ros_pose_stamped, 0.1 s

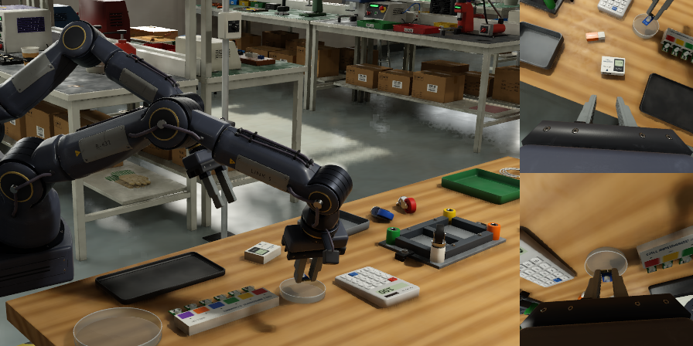R 456 -607 47, 13 40 -91, -95 30 0, 19. L 467 -293 104, 19 -46 -87, -93 -38 0, 36. Camera -381 -1655 661, 54 79 -29, 83 -56 2
right_pose: {position: {x: 0.4555, y: -0.6066, z: 0.0475}, orientation: {x: -0.577, y: 0.788, z: 0.127, w: 0.174}}
right_gripper: {position: 0.0189}
left_pose: {position: {x: 0.4666, y: -0.2928, z: 0.1042}, orientation: {x: 0.802, y: -0.538, z: 0.215, w: 0.145}}
left_gripper: {position: 0.0357}

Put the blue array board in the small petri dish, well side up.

right_pose: {position: {x: 0.4554, y: -0.6071, z: 0.0291}, orientation: {x: -0.577, y: 0.788, z: 0.127, w: 0.174}}
right_gripper: {position: 0.0091}
left_pose: {position: {x: 0.4668, y: -0.2930, z: 0.1040}, orientation: {x: 0.802, y: -0.538, z: 0.215, w: 0.145}}
